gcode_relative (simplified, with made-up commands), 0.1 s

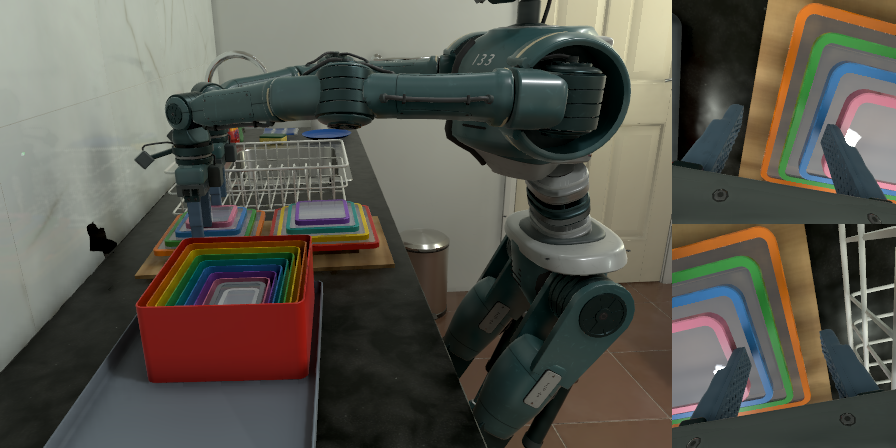R 622 -140 82, 0 -1 -100, 1 -100 1, 61. L 620 56 82, 0 1 -100, 1 -100 -1, 69. Base. Camera 394 1012 415, -2 -94 -33, -100 3 -3

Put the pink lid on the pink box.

T1 G91 G1 X-0.7 Y1.6 Z11.6 A0.0 B0.0 C0.0 S61.8
T2 G91 G1 X-0.1 Y1.5 Z11.9 A0.0 B0.0 C0.0 S69.5
